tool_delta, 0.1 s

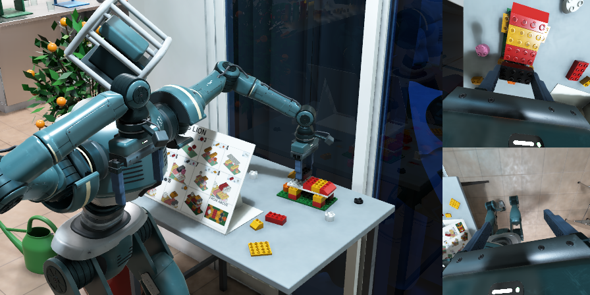R -184 551 1046, 0 100 0, -54 0 -84, 110. L 265 889 1766, 0 100 0, -60 1 -80, 62. Base. Camera 988, -1 41 91, 100 3 0

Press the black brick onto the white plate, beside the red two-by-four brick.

L499500507500500500491
